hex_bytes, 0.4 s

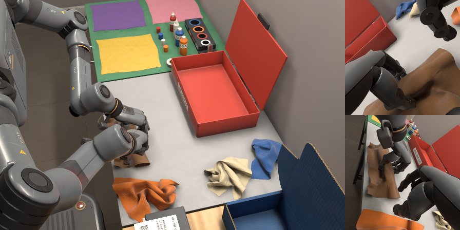R -114 879 676, 1 100 1, 36 -1 93, 18, tips 17 23 123, 26 70 125, 6 44 75, -13 40 67. L -119 952 814, 0 100 -1, -97 -1 -24, 41, tips 17 -4 123, 25 -63 125, 6 -60 125, -14 -58 122. Base. Camera 971, 0 72 69, 100 -1 0

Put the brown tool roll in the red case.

800800800800800800CEA8008008008008008008008008008008008007F97FD7E6800800800DBD800800800800800800800800800800800800800800800
